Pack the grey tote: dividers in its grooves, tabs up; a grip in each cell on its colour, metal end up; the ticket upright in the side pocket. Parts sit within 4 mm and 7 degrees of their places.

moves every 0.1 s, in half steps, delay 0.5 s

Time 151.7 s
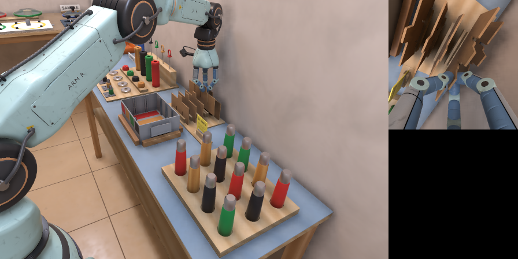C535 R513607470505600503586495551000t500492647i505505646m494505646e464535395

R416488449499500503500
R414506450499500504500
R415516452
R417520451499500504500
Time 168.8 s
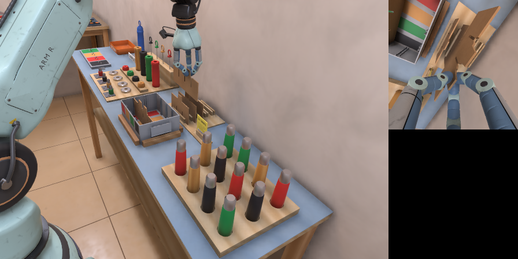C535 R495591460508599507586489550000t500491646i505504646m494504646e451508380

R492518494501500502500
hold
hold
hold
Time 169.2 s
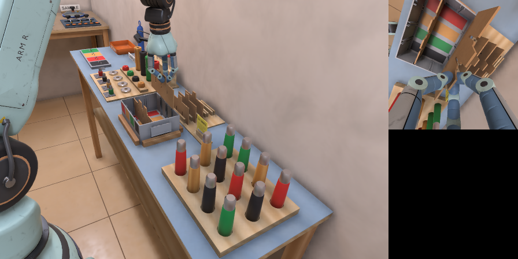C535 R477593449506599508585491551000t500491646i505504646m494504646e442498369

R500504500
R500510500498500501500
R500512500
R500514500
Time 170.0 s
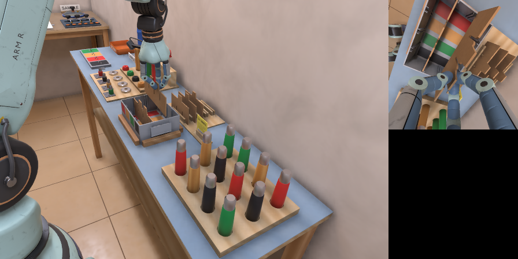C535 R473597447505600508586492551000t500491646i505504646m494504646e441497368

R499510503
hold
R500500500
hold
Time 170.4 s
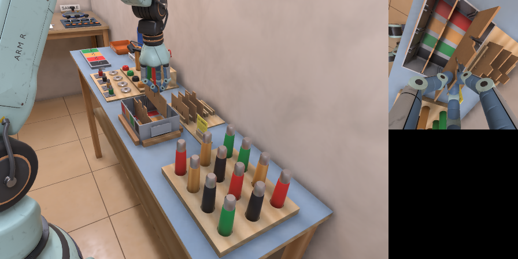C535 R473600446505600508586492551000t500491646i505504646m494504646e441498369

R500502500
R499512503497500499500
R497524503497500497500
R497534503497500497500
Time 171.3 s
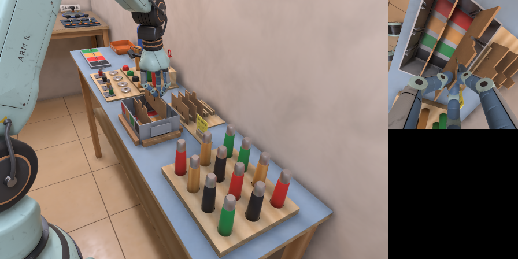C535 R473605447506600505585492551000t500491646i505504646m494504646e442500372

R500516500
R499508498t500517490i480487485m519488485
Rt500506497i493495496m507496496
R500500500t500499500i501500500m499500500
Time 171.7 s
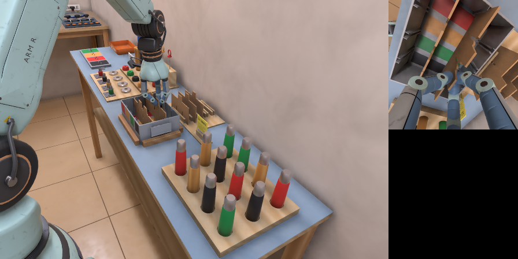C535 R473613447507600504585492551000t500491646i505504646m494504646e443502376

Rt500497500i503501500m497501500
Rt500496499i503502499m497502499
hold
Ri502501500m498501500
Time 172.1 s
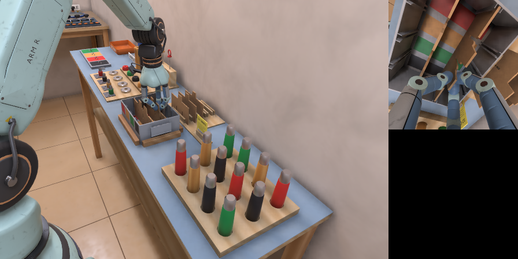C535 R473617447507600504585492551000t500491646i505504646m494504646e444504378

Rt500501500i503501500m498501500
Rt500501501m498500501
Rt500500501m498500501
Ri502500501
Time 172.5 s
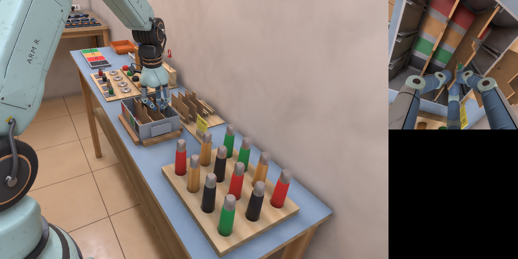C535 R473617447507600504585492551005t500488646i507506646m492506646e444504378

hold
hold
R503484501498500501500
R506468506t500496500i503501500m496502500
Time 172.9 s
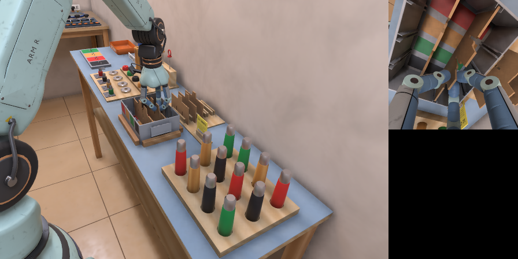C535 R473617447507600504585492551009t500487646i510507646m490507646e444504378

R532462529497500503500
R557466552496500506500
R573476567496500508500
R572486565496500508500
R555496548498500505500
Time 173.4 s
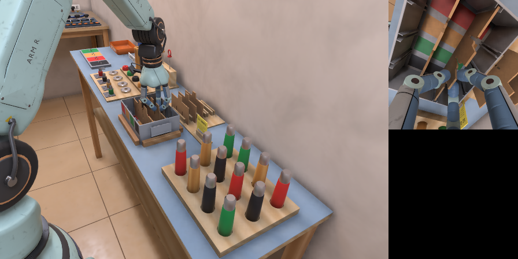C535 R473616447507600504585492551011t500486647i512507647m488507647e444503377

R534506528499500503500
R513506512
R504502505
hold
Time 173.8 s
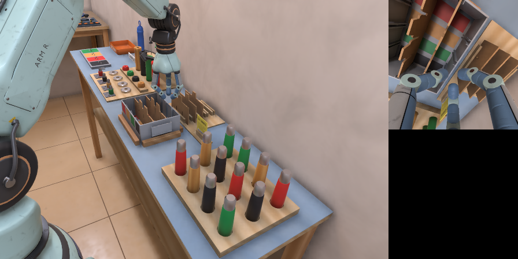C535 R483609457503600501586497551019t500482647i515508647m485509647e449510383

hold
R500518500
R500536500t500505500i495497500m504497500
R500536500
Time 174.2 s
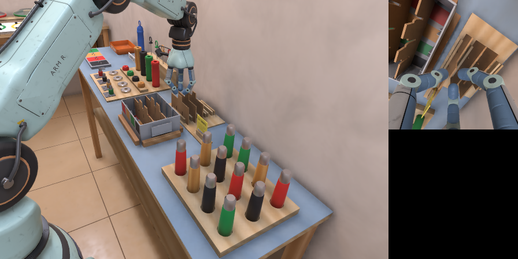C535 R491609464500600499586500551019t500483647i515508647m485509647e454519390

R500524500t500505500i495497500m505497500
R500512500t500505500i494497500m505497500
Rt500505500i495497500m505497500
Rt500501500i494497500m505497500
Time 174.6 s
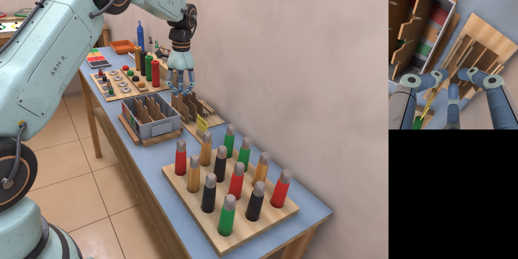C535 R491612464501600500586500552019t500483647i515508647m485509647e454520390

Rt500504498i494496496m506497497
Rt500512493i486491489m514492490
Rt500519488i479487482m520488483
Rt500520488i479486483m521487483
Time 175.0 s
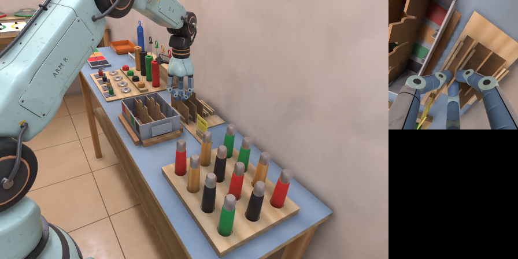C535 R491616464501600500586500551006t500489647i509506648m490506647e455521391

hold
R500498500
R500484500
R500470500i480486484
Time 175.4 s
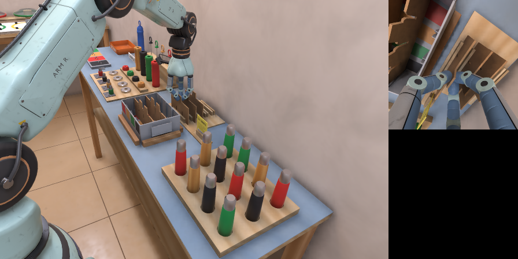C535 R491616464501600500586500551000t500490646i506504646m494504646e455521391

R500462500501488502500
R500458500501476502500
R500458500501468502500
R496460499503464501500
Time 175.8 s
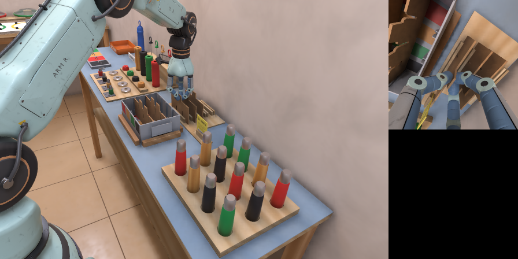C535 R491616464501600500586500551000t500491646i505504646m494504645e455521391

R494462500502464499500
R491462499500464500500i481485484
R489464498501464502500
R487464498501464502500
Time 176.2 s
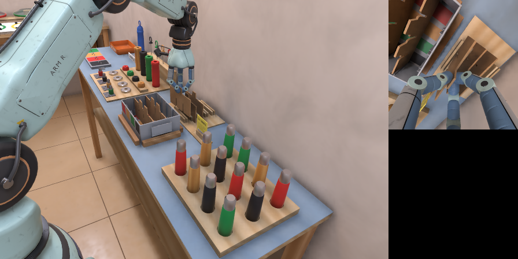C535 R491607464500600500579500561000t500491646i505504646m494504645e454519390

R480466497501464502500i478486483
R475470496501464502500
R471476496498464501500
R467480497498464501500
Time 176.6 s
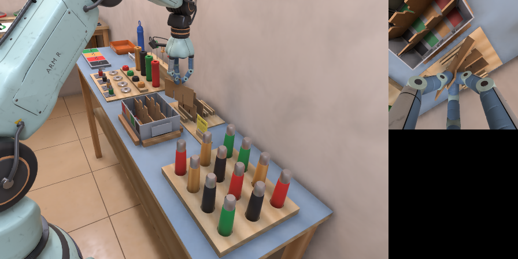C535 R489599464499600501559500580000t500491646i505504646m494504645e453516387

R465488498501464502500
R463492496501464502500
R462496495501464502500
R462500495501464502500
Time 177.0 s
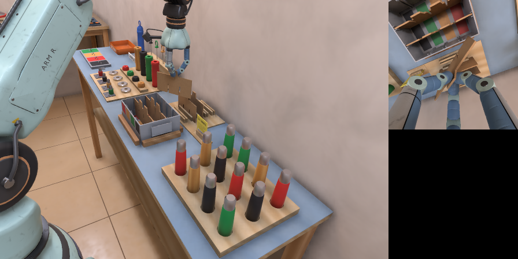C535 R485592463498600501535500594000t500491646i505504646m494504645e450512385

R460502495499464503500
R462504495499464503500
R462506495501464502500
R462508495501462502500
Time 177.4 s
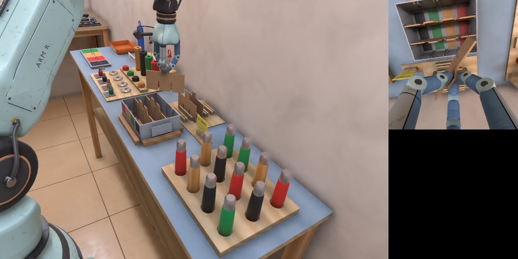C535 R477589462497600500509500600000t500491646i505504646m494504645e447509383

R464512496499464503500
R467518497499464503500
R478522497498470501500
R487522498500478500500
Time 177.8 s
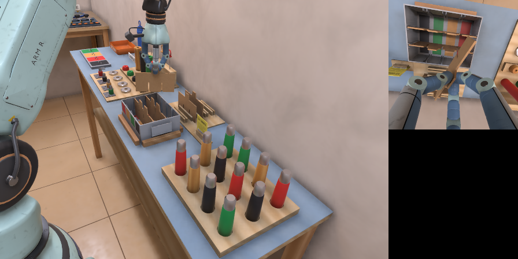C535 R469590461496600499481500598000t500491646i505504646m494504645e444507381

R494514500500488500500
hold
hold
R500506500497500499500
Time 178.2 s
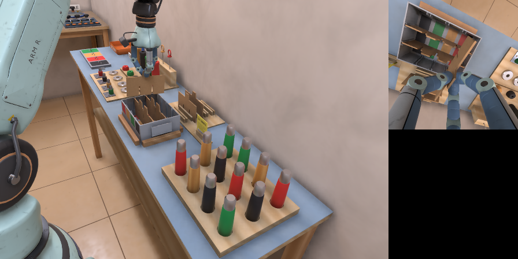C535 R461593460495600497456500590000t500491646i505504646m494504645e441505381

R498512501495498498500
R498514501
R500514500
R502512499
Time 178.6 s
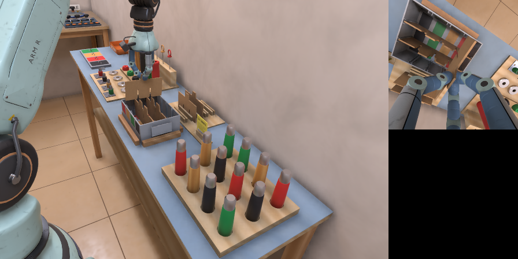C535 R460595460495600497449500586000t500491646i505504646m494504645e441506382

R503510501
R501514502501500497500
R497516499
R497510499501500497500
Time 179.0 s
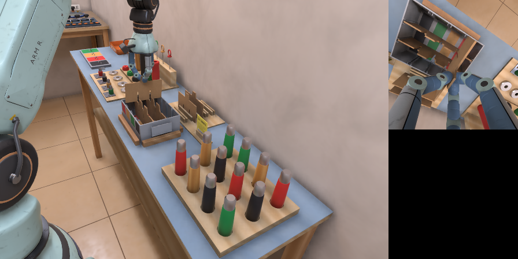C535 R460598460496600495448503585000t500491646i505504646m494504645e441507383

R499504498
hold
hold
R497512499501500497500
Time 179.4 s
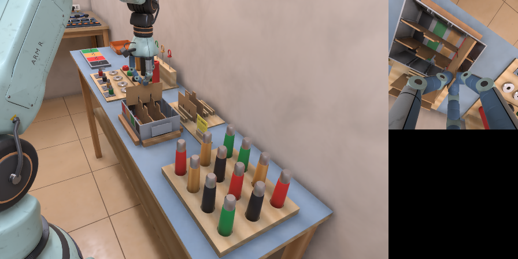C535 R460601460497600495448503585000t500491646i505504646m494504645e441507384

R495526498502500495500
R495536498502500495500
R497538499
R497540499502500499500
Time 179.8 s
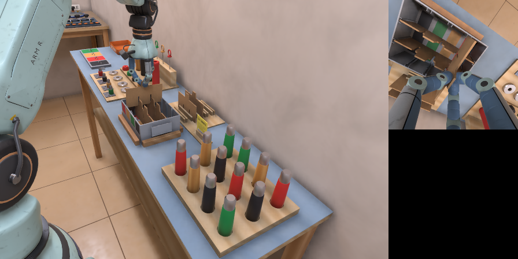C535 R460602460498600495448503585000t500491646i505504646m494504645e441507384

R500542500
R500534500
R500526500
R500516500
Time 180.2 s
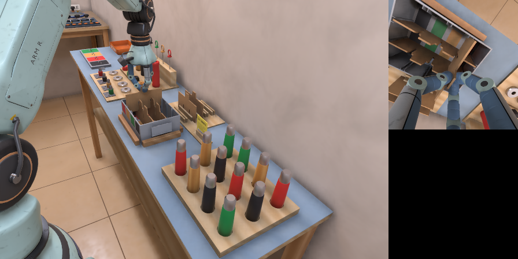C535 R459607459501600497448503585000t500491646i505504646m494504645e440507384

R500508500t500514493i484489488m516490489
Rt500505498i494496497m506496497
R500500500t500499500i501501500m499501500
Rt500497500i503502500m497502500
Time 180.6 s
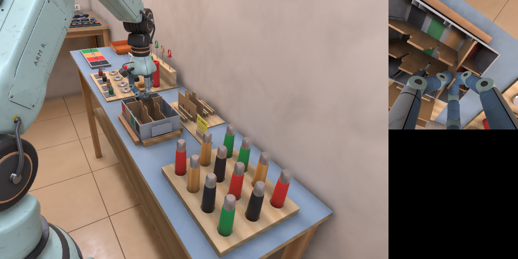C535 R459615459501600497448503585000t500491646i505504646m494504645e441510386

Rt500497499
hold
hold
Ri503501500m498500500
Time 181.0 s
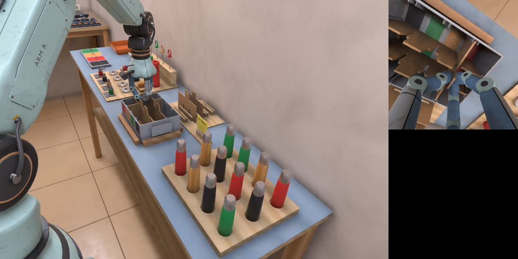C535 R459617459501600498448503585001t500490647i505505646m494505646e441510387

Rt500500501m498500501
Ri503501501m498501501
Rm498501501
Ri502500500
Rt500499500
